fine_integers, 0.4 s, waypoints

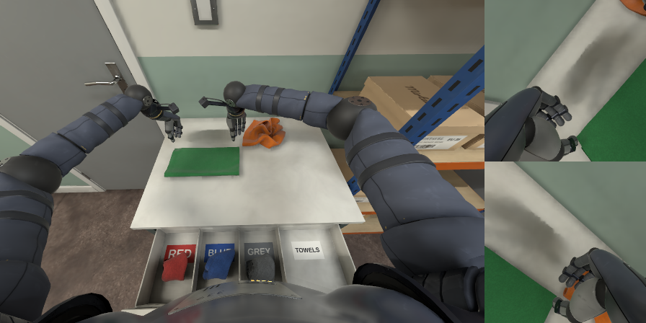R 638 -13 881, -25 1 -97, 97 -3 -25, 24, tips 15 27 124, 21 66 125, 4 67 125, -13 67 121, -28 68 110. L 660 235 872, -21 8 -97, -92 33 23, 24, tips 15 -27 124, 21 -66 125, 4 -66 125, -12 -67 122, -28 -69 109. Base. Head -5 52. Camera 125 -6 1355, 61 -5 -79, -9 -100 0
63777,-1314,88114,-21173,-20565,2619,2439,1530,2693,12423,2095,6609,12525,402,6656,12518,-1269,6693,12131,-2760,6824,10955,65976,23522,87202,17280,-24476,-2834,2368,1504,-2742,12417,2103,-6620,12528,382,-6600,12530,-1235,-6701,12169,-2754,-6918,10923,0,0,0,-876,9069

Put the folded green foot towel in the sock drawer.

63755,-1479,89239,-21437,-20813,2222,2418,1527,2704,12423,2098,6602,12527,400,6637,12511,-1267,6699,12128,-2788,6766,10940,65947,23076,88258,16581,-25397,-2274,2402,1496,-2754,12416,2104,-6678,12481,377,-6654,12537,-1281,-6646,12167,-2799,-6895,10884,-3,1,-3,-860,9070
